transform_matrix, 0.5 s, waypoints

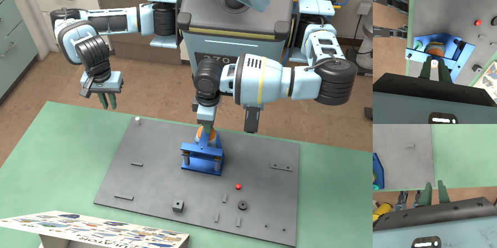R 409 -342 1085, 1 0 -100, 16 -99 0, 17. L 404 -26 1044, 0 0 -100, 100 3 0, 18. Base. Camera 1042 96 1843, -61 -18 -77, -23 97 -5
right matrix: 0.987 0.159 0.011 0.409 0.159 -0.987 0.003 -0.342 0.011 -0.001 -1.000 1.085; gripper: 0.017
left matrix: -0.034 0.999 0.005 0.404 0.999 0.034 0.002 -0.026 0.002 0.005 -1.000 1.044; gripper: 0.018
base: 0.000 0.000 0.000

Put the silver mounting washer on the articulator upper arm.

left matrix: -0.033 0.999 0.005 0.404 0.999 0.033 0.001 -0.026 0.001 0.005 -1.000 1.034; gripper: 0.014
